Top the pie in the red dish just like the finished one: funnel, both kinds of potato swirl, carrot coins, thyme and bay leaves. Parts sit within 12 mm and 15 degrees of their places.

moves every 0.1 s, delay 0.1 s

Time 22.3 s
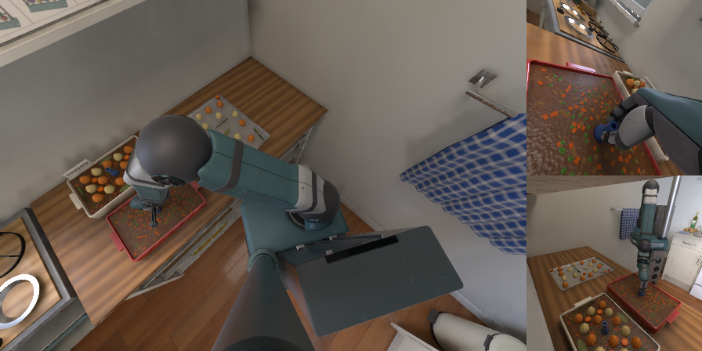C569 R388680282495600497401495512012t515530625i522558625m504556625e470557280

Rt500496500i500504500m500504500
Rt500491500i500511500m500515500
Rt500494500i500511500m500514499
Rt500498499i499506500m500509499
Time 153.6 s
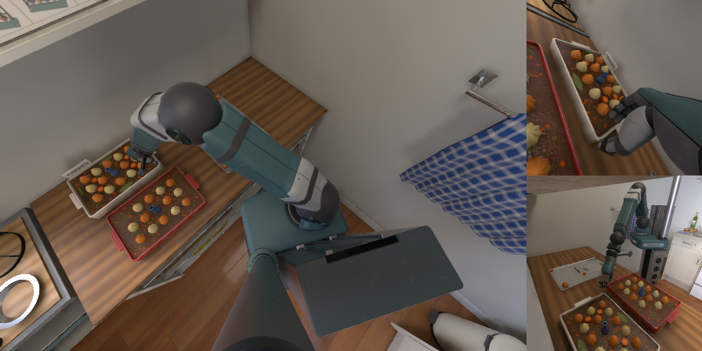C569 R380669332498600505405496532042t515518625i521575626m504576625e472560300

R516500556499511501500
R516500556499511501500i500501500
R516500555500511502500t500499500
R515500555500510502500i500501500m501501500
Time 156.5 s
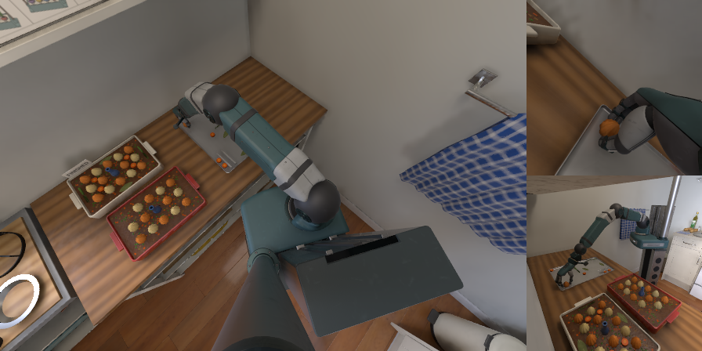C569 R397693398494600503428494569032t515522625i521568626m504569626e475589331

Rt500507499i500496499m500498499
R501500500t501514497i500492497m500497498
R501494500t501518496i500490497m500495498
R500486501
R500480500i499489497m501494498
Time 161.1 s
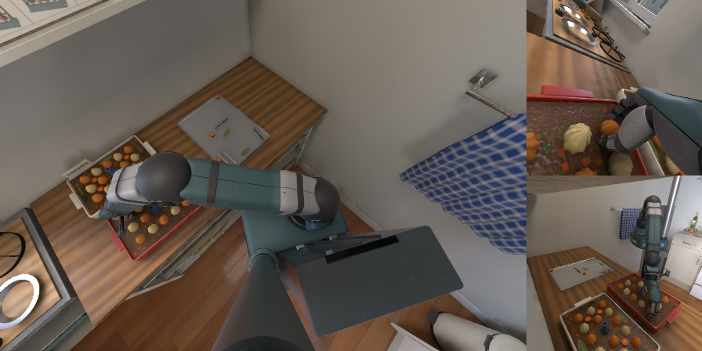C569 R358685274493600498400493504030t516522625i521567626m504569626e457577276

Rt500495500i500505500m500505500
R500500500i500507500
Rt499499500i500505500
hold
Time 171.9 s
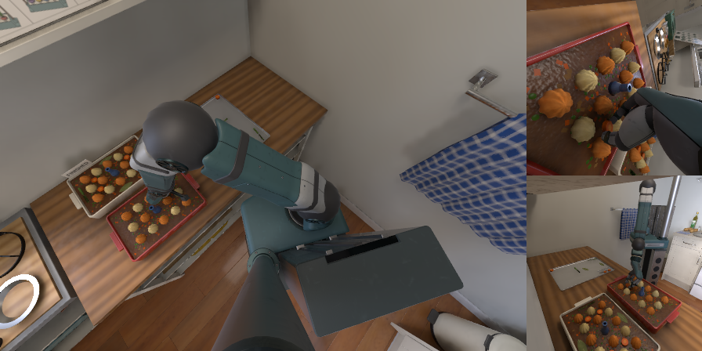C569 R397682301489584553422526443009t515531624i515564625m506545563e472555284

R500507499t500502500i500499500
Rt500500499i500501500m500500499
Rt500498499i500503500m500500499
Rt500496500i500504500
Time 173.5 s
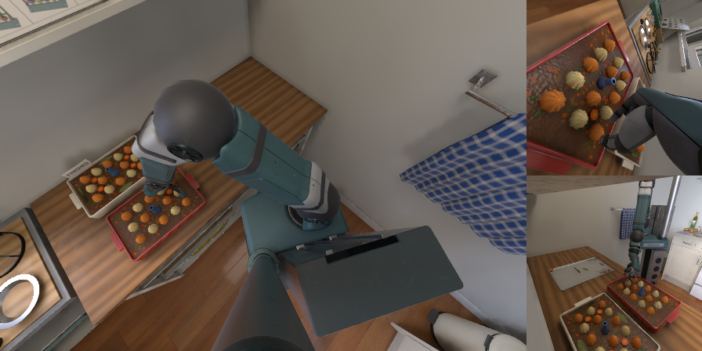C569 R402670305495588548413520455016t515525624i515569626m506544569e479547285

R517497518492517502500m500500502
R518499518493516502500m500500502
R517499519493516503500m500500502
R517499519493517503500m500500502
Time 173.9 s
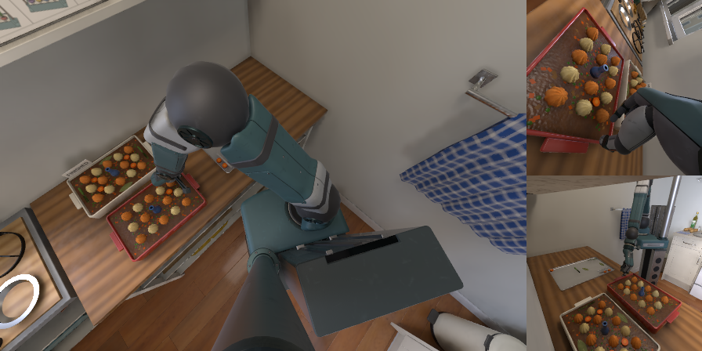C569 R409669312503593538404512476018t515524624i515569626m507544571e484544288

R518500518492517503500i500501499m500500502
R518499518493517503500m500500502
R518499518493517503500i500501500
R517500518493517504500
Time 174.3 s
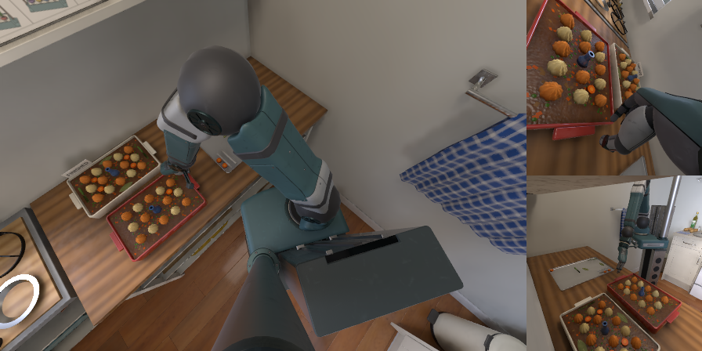C569 R417669318506596526400506500018t515524624i515570625m507544573e488542292

R517500518493517504500t501499500
R518500518493516503500
R518499518494516504500t500499500
R519500518494516504500
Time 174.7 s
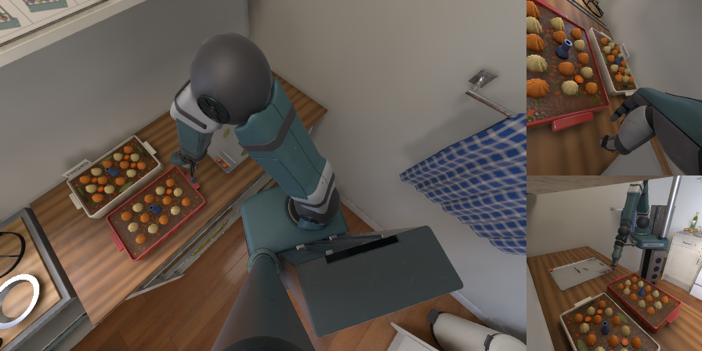C569 R424669325505599513403502525019t515523624i515571625m507544574e491541295

R518500518493517504500t500499500
R518500517493517504500
R518500517494517505500i500501500
R519500518494517505500
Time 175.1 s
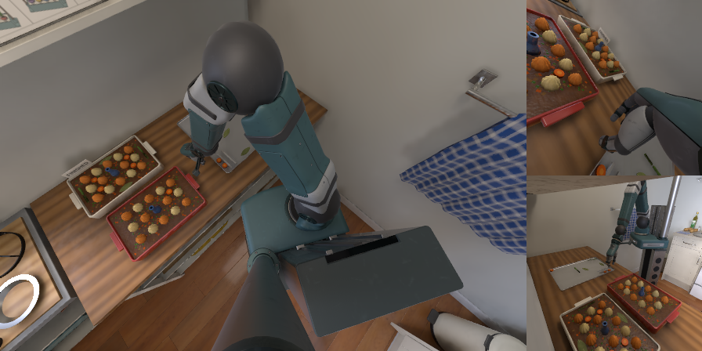C569 R431669332501600502412500548020t515522624i515571626m507544574e495540298

R519500518494516504500
R519501517494516505500
R518502517494516505500
R519505517494517505500
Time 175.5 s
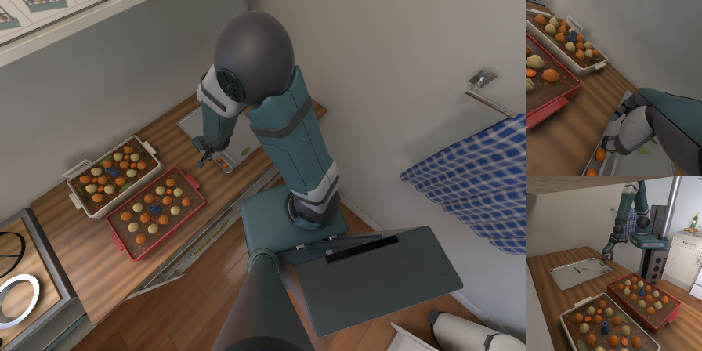C569 R439669338493600494427499568020t515522624i515572626m507544574e498539301

R518510516495516505500t500499500
R515517513496513504500
R512522510497510503500
R507522506
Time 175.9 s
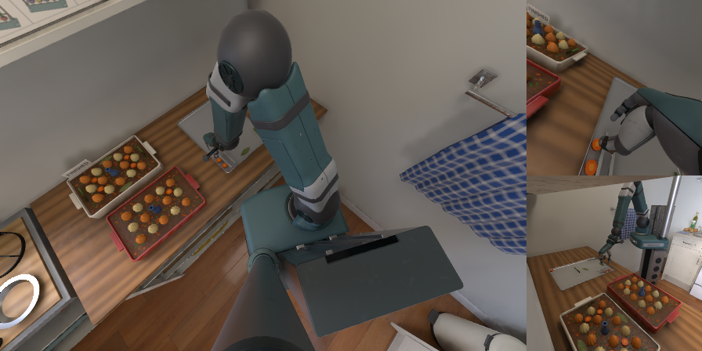C569 R445675344484598489443500582021t515522624i515572626m507544574e498541306

R503518503
R501510501
hold
hold
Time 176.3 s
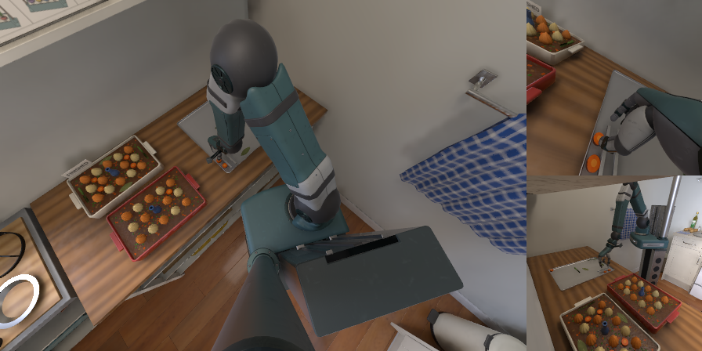C569 R446681345483598488445501584021t515522624i515572626m507544574e494546311

hold
hold
R500510500
R500520500
R500523500
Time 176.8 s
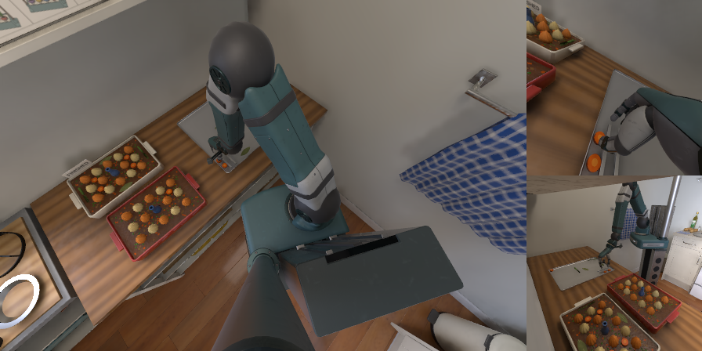C569 R446684345483598488445500584021t515522624i515572626m507544574e493547312

R500520500
R500516500
R500512501
R498507503
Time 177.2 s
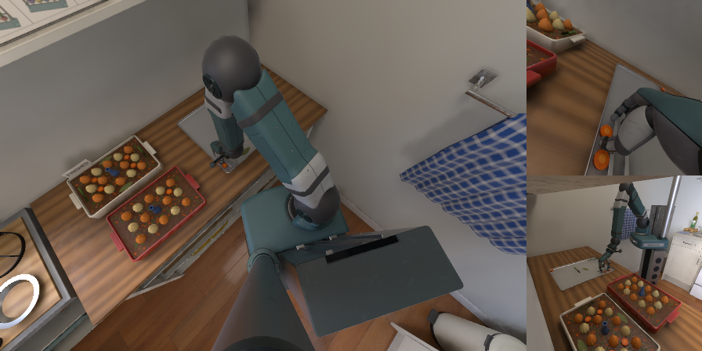C569 R446692345483598488445500584021t515522624i515572626m507544574e488554317

R498504504500501500500t500504500i500495500
hold
R500501500t500504500i500495500
R501501499500500500500t500504501i500494500
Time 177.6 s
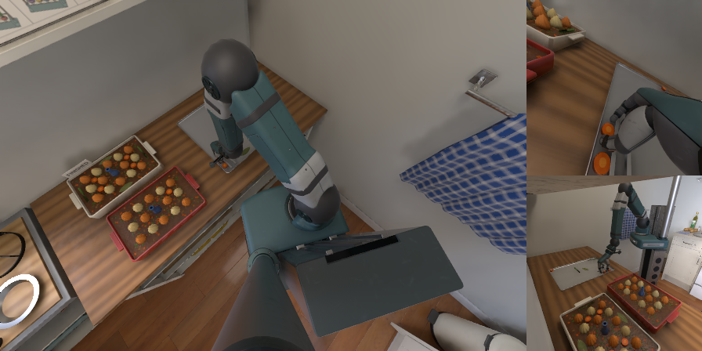C569 R445693346483598488446500584016t515525624i515568626m507544574e486556318

Ri500494500
Rt500504500i500494500
Rt500506500i501494500
Rt500504499i501496499
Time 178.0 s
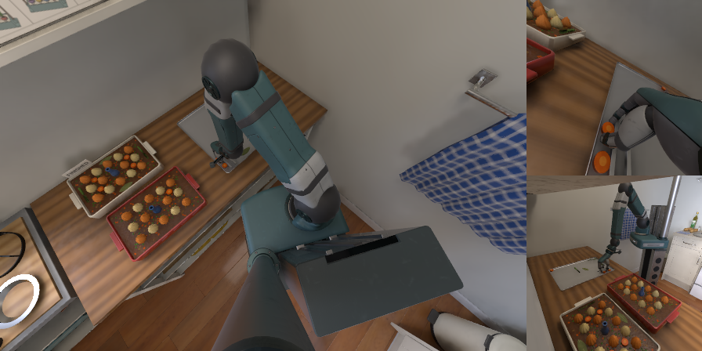C569 R445693346483598488446500584011t515528625i515563626m507544574e486556318

Rt500508497i501492497m500500498
Rt500512496i501489496m500500497
R500499500m500500497
R500490500m500500497
R500481500t501510498i502491498m500500497
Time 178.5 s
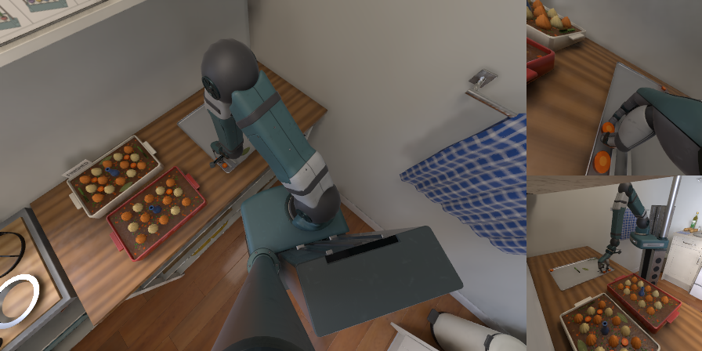C569 R445693346483598488446501584009t515529624i515562625m507544571e487556318

R500478500t501507499i501495499m500500497
R500481500t501505499m500500497
R500489500m500500497
R500496500m500500499
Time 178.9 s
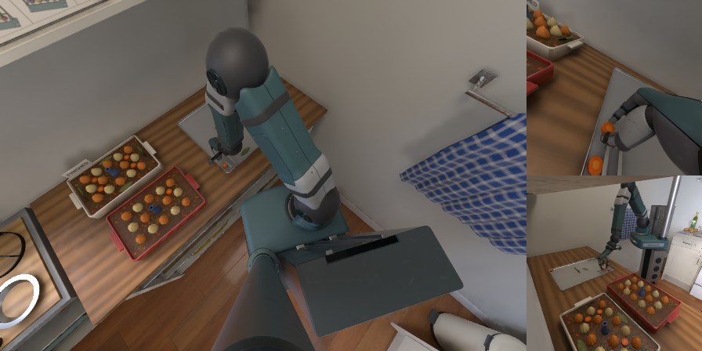C569 R445685346483598488446500584010t515529624i516562626m507544568e491550314

hold
hold
hold
R500489500
R499478498
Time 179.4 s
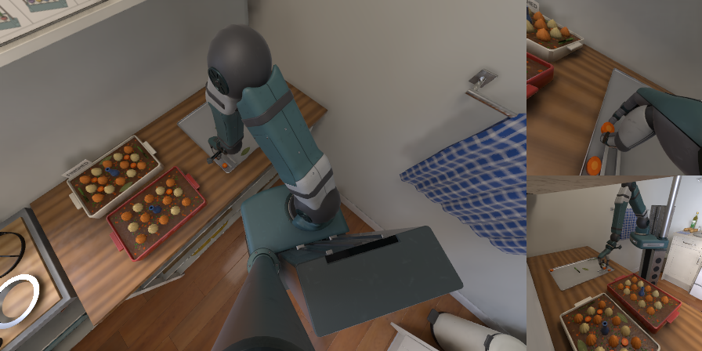C569 R445684346483598488446500584010t516528624i516562626m507544567e492549313

R494468491499498500500
R487466482498496500500
R478476471497494500500t500506499
R472489462495493500500
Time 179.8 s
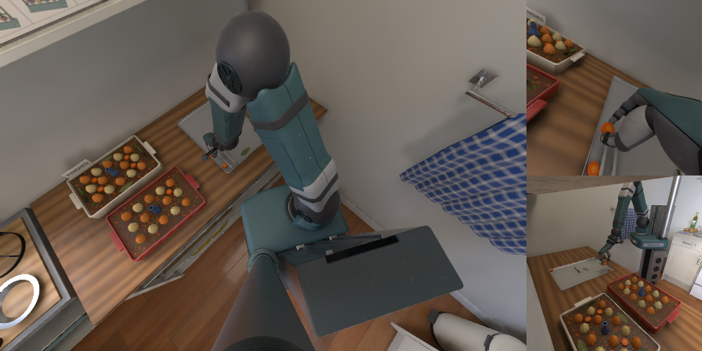C569 R442672342483598487443501582010t516528624i516562626m507544567e498541305

R468497458495492499500t501507499i501493498
R467499456495492499500t501508498i501492497m500500499
R468500456495492499500t501509498i501491497m500501498
R467500455495492499500t500511497i501490497m500500497
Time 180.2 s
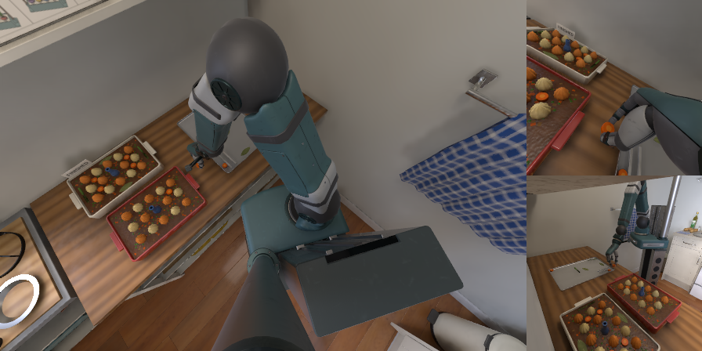C569 R431669325486597479435507575010t516528625i516562626m507544566e495539297

R467501454495493499500m500501498
R467501455496493499500t501511497m500500498
R468503456496493499500i502489497
R470508457496494498500
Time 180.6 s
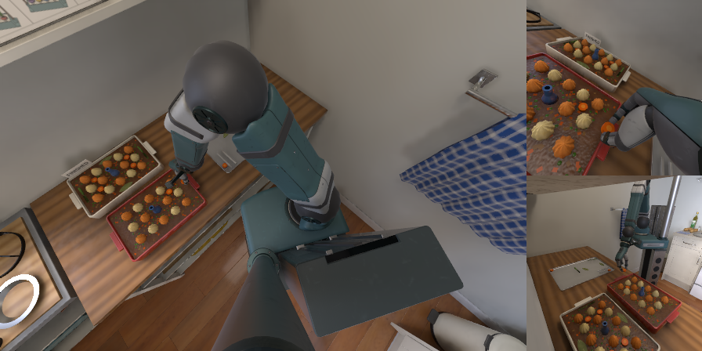C569 R417669307491595471427513567009t515529624i515562625m507545563e489541290

R477518467497496499500
R486526479498498500500
R493527489499499500500
R497522495
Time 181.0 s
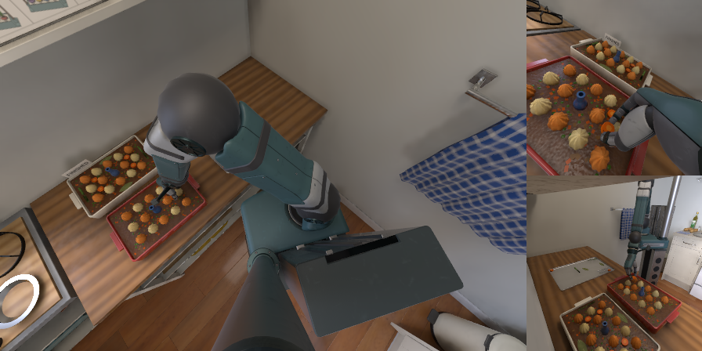C569 R408676294495594467423517562009t516529624i516562626m507545563e480547286

R500517498t500507498i501492497
R501512499t500504499i500495499
R500506500t500502500i500499500
R500502500t500499500i500501500
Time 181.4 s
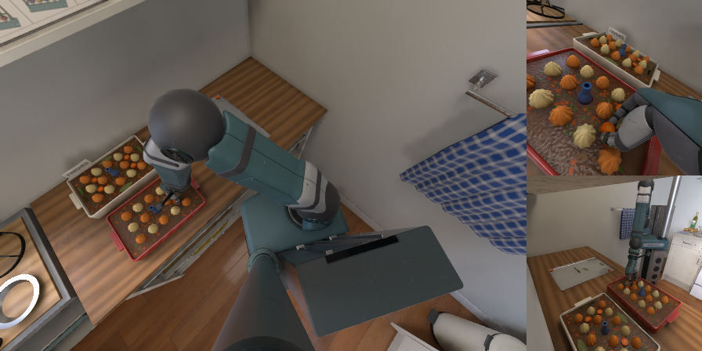C569 R407684292495594466423518561010t516528624i515562625m507545563e474553287

Rt500497500i500503500
Rt500495500i500505500
Ri500506500m500501504
Rt500499500i500503500m500499506
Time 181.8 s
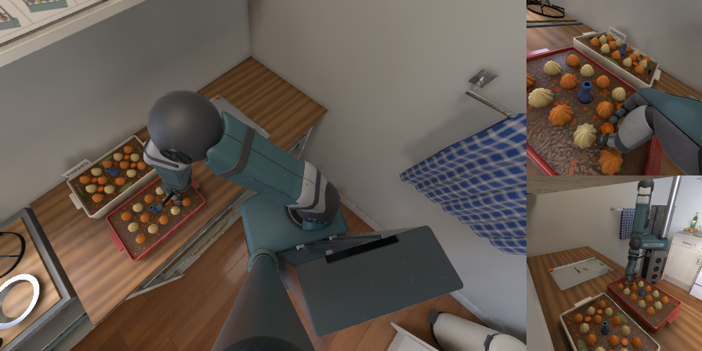C569 R407685292495594467423518561015t515525625i515566626m507545563e474553287

Rm499500506
Rm499500506
Rm500500505
Rm500499504
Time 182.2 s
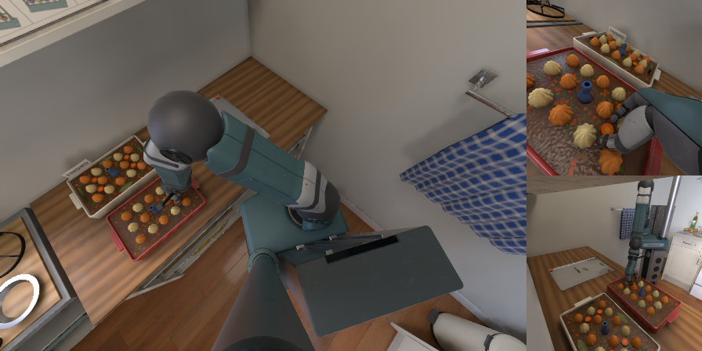C569 R407685292495594467423518561018t515524625i515569626m506544570e474553287

Rm500500502
Rm500500501
R500498500m500500501
R501489501
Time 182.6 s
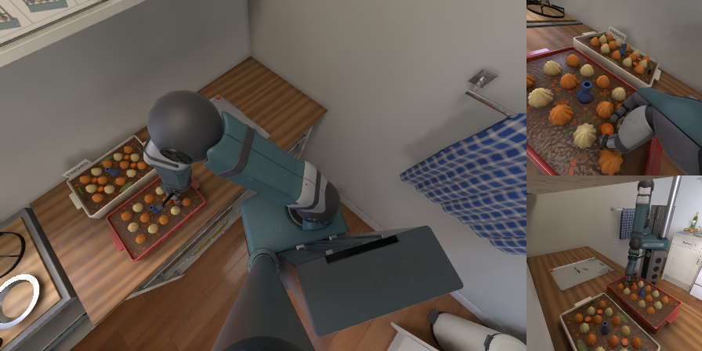C569 R407685292495594467423518561017t516524625i515569626m506544574e474553287

R502478502
R508468507501501500500
R516465515501502501500i500501500
R526474525502503502500
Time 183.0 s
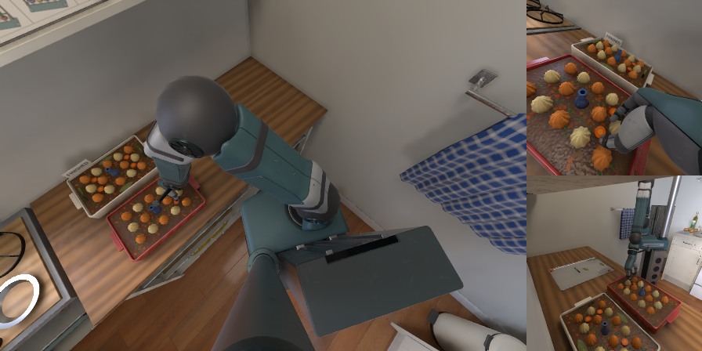C569 R409674294494594467423517562017t516524625i515569626m506543574e480547286

R535487532503505502500t500499500
R538496536504506501500
R539500537504506501500t500498500i500501500
R540500538505507501500
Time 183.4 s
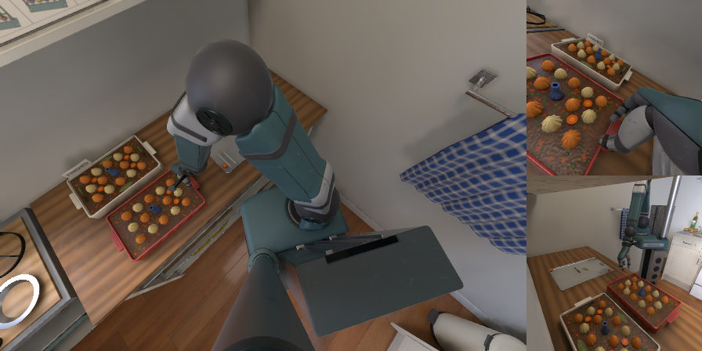C569 R423669308489596473428512568018t515524625i515570626m506543574e491540290

R540500538505507501500i500501500
R540500538505508501500
R540501539505509500500t500499500i500501500
R539504538505509500500
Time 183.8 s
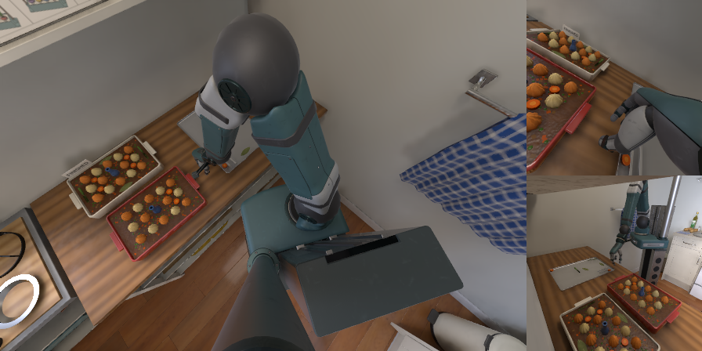C569 R440669323484597480436505577020t515522625i516571626m506543574e499537295

R536510535505508500500
R527519527504506500500
R518525518502504499500
R509524509501502499500
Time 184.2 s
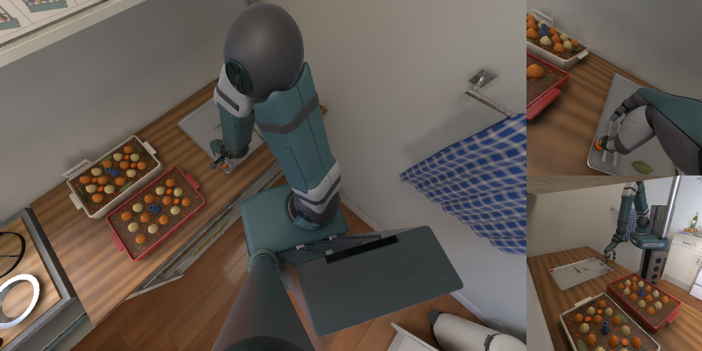C569 R452675336482598487444501583021t515522625i516572626m506543574e501539303

R504518504
R502510501
hold
hold
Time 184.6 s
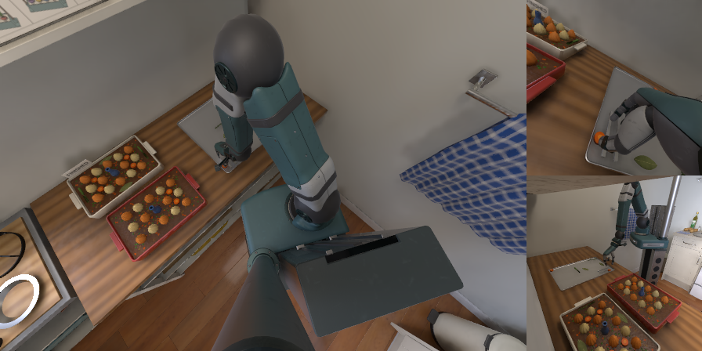C569 R454681337483598488445501584021t515522625i516572626m506543574e496544309

hold
hold
R500510501
R500520501
R500524500
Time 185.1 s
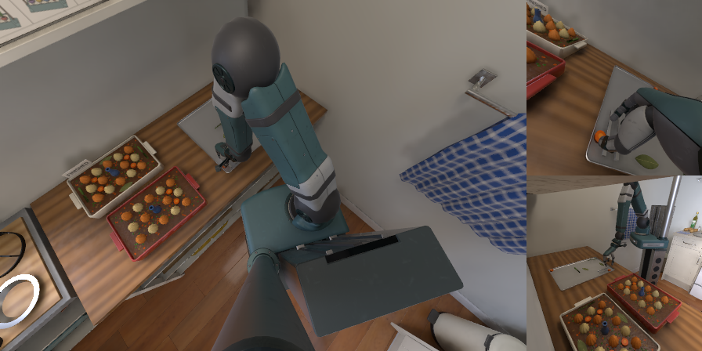C569 R454684338483598488445501584021t515522625i516572626m506543574e494545310

R500521500t500506500i500493500
R500517500
R500513500t500506500i500493500
R500507500t500505500i500493500
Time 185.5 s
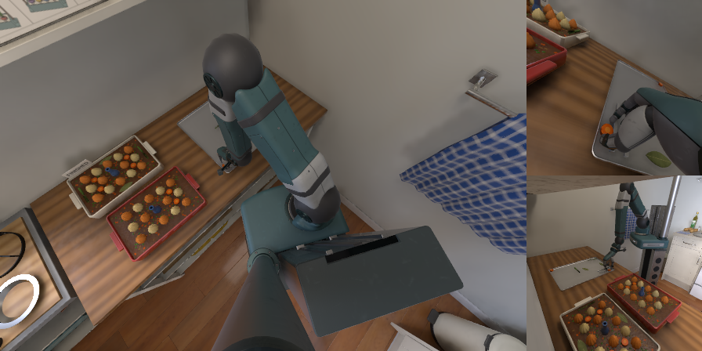C569 R454692338483598488445501584013t515527625i516566626m506543574e488553316

Rt500505500i500493500
Rt500501499i500496499
R501502499t500505498i501493497m500500499
Rt501510497i502490496m500500497
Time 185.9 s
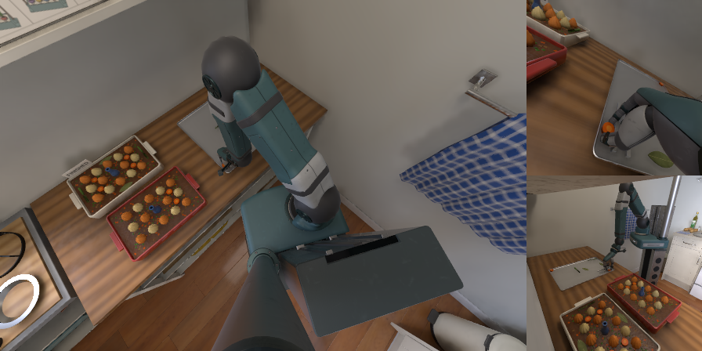C569 R454693338483598489445500584010t515528625i515563626m506543574e487555317

R501501499t501512497i502489497
Rt500511497i501490497m500500497
R500499500m500500497
R500490500m500500497
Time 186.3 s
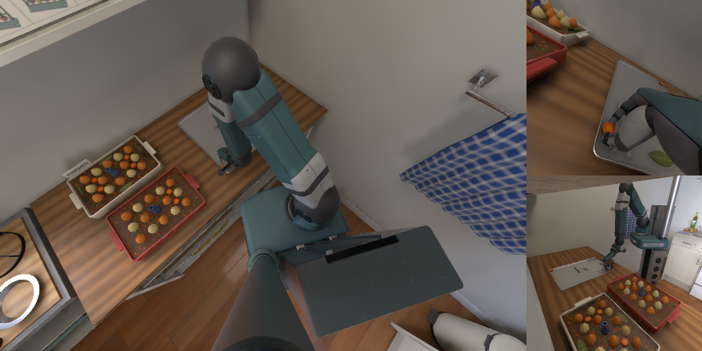C569 R454693338483598488445500584009t515529624i516562625m506544571e487555317

R500480500t501509498i502491497m500500497
R501477500t501505499i501495498m500500497
R500481500t501504499i501496499m500500497
R500489500
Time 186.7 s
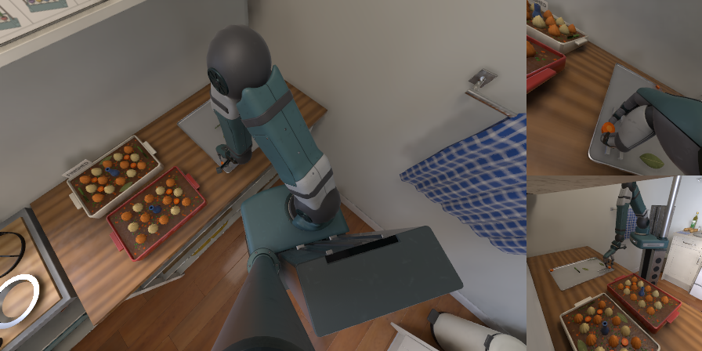C569 R454686338483598488445500584010t515528624i516562625m507544567e491549313

Rt500505499i500495499
Rm500500501
hold
hold
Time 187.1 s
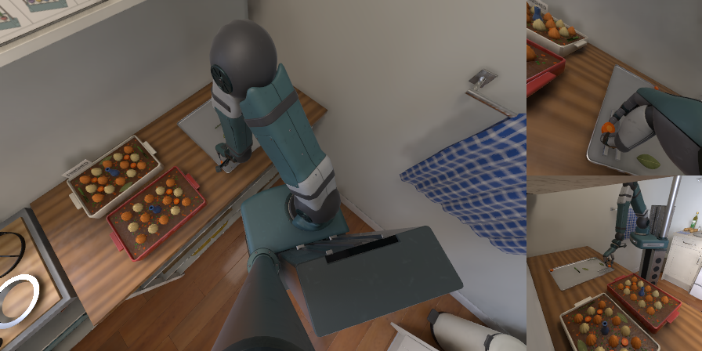C569 R454684337483598488445501584010t515528624i515563626m507544566e494546311

R500489500
R498477499
R490468492499498501500
R480466485498496501500
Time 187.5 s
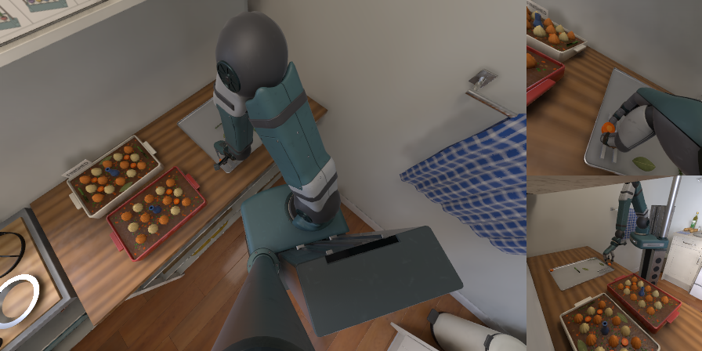C569 R453678337483598488445500584010t515528624i515563626m507544567e497543308

R468476478497493500500
R459490471497491500500t500506499i501494498
R455498468496491501500t500507499i501493498m500500499
R454500467496492501500t500508498i501492498m500501498
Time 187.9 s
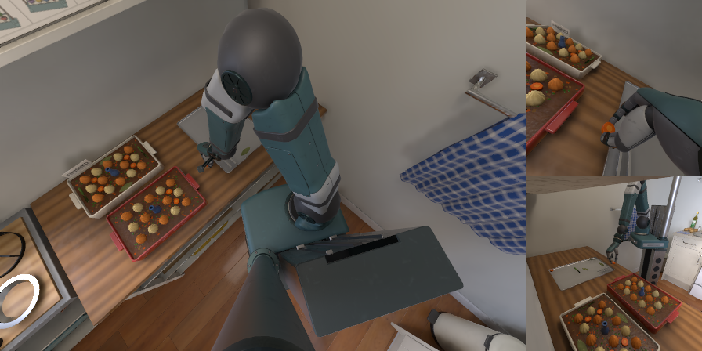C569 R439669327484597483436503577010t515528624i515562625m507544567e500537298

R454500466496493501500t501509498i501491498
R454500466496493501500t501510497i501490497m500501498
R454500465496494501500i502489497
R454500466496494501500m500500498
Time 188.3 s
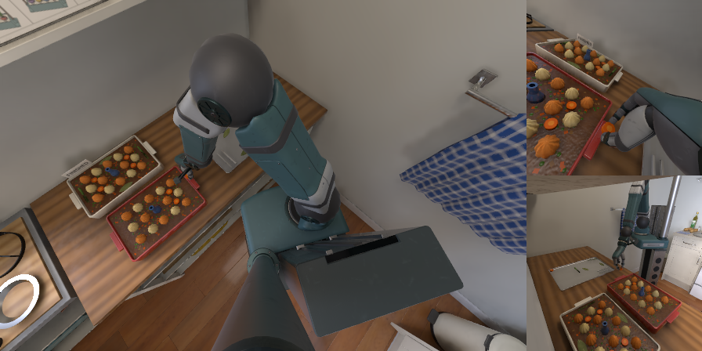C569 R420669313485596475428507570010t515529624i515562626m507545564e492540293

R454501466496495500500
R455501466496496500500
R455500466496496500500
R455500466496496500500
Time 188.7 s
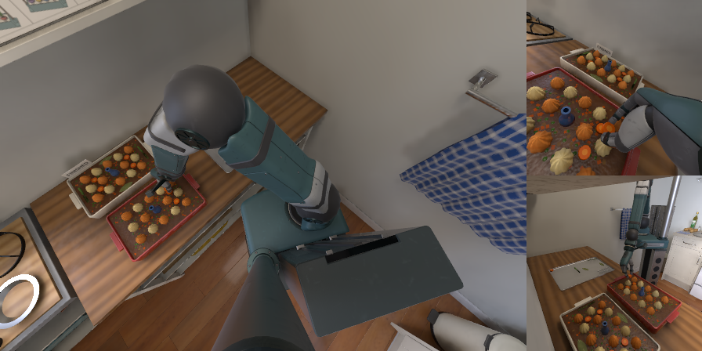C569 R401669299488594469424511564010t515529624i516562626m507545563e483545288

R455500466496497500500
R455500467496498500500
R456502467497498500500
R458505469497498500500
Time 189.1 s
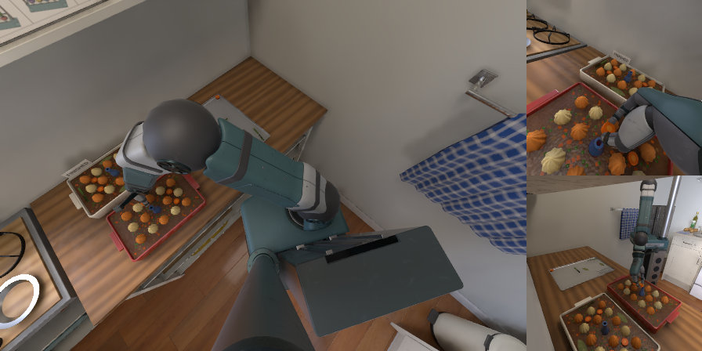C569 R382669285491593463421516560010t515529624i516562626m507545562e474553283

R466514475497499500500
R476524482
R488526490499500501500
R496523496
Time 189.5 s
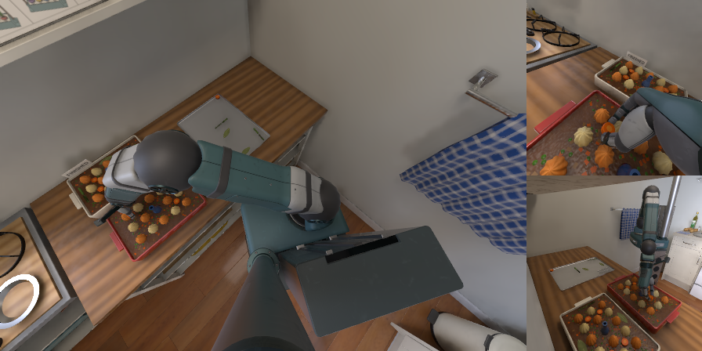C569 R369677275492591460420518558010t515529624i516562626m507545562e464564279

R500517500t502509498i501491497
R500513501t501505499i500495498
R500507500t500502500i500498500
R500502500t499499500i500501500
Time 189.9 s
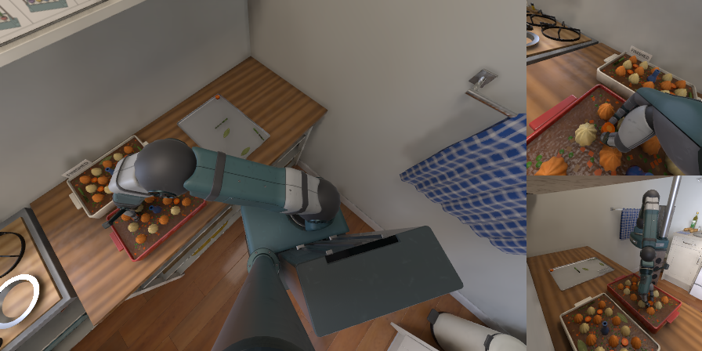C569 R368683275492591460420518558010t516528624i515562625m507545562e461570278

Rt499497500i500503500
Rt500495500i501504500
Ri500503500
Rt500499500i500504500m500499504
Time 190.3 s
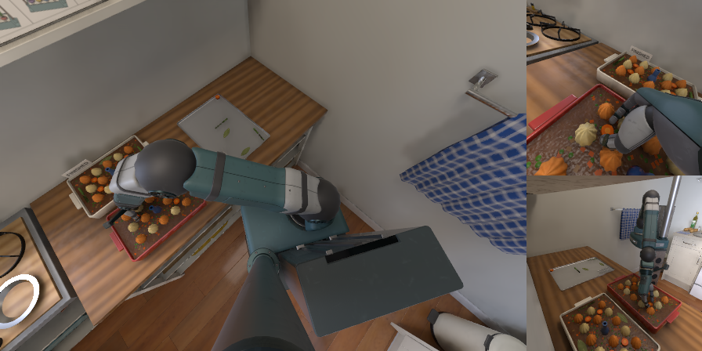C569 R368684275491591460420518558016t515524624i516566626m507545562e461570278

Rt500501500m500499506
Rm500499506
Rm500500504
hold
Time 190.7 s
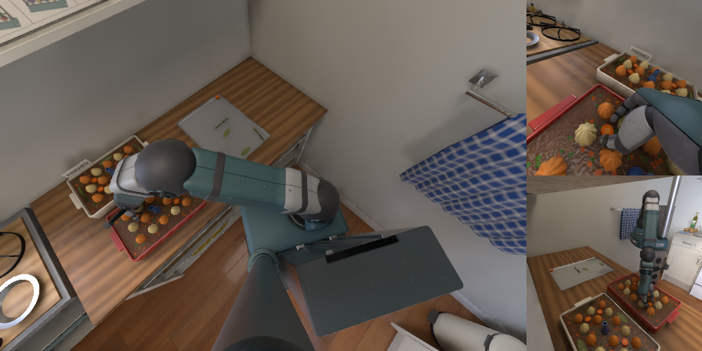C569 R368684275491591460420518558017t515524624i516569626m507543569e461570278

hold
R501489500
R502477502
R506468512501501500500m500500502
R511467523502501499500t500494500i500505500
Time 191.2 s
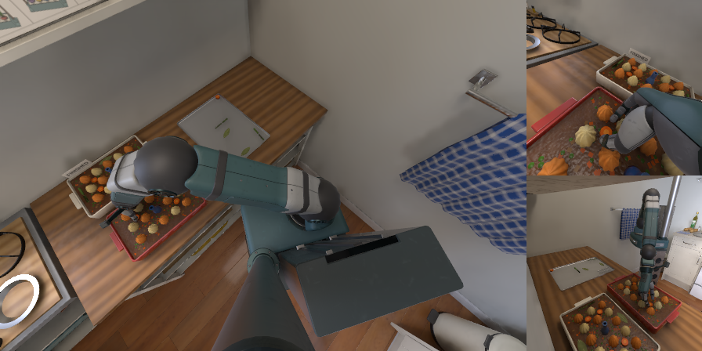C569 R368679275491591460420517558017t515525624i516569626m507544570e462567279

R517477535502502498500t500482500i500517500m500500502
R521489544503503498500t500479500i500521500m499500502
R522497548503503498500m499500502
R523500549503504498500m500500502
